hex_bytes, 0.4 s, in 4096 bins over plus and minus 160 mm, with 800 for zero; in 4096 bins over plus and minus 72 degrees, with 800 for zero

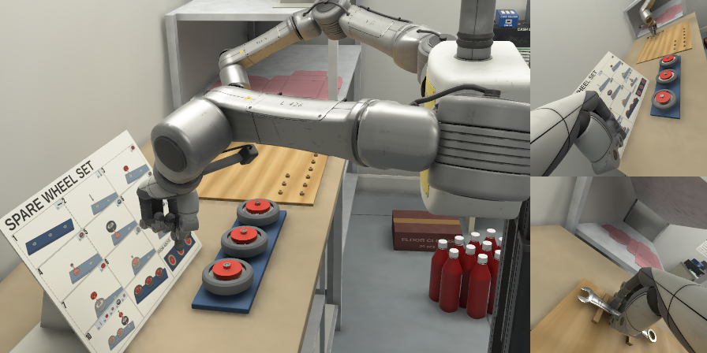R -99 681 1874, -2 100 8, 21 -8 98, 9, tips 16 37 134, 26 62 135, 6 62 135, -11 43 67. L -149 476 832, 0 100 0, 55 0 -83, 0, tips 23 -48 87, 19 -51 134, 7 -47 81, -11 -44 71. Base. Camera 708, -1 41 91, 100 4 0

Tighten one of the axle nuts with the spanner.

80380B78D800800800FFF8008008007F57F380780080080080080D7CD800800800800800800FFF800800800800800800800800800800800800800800800
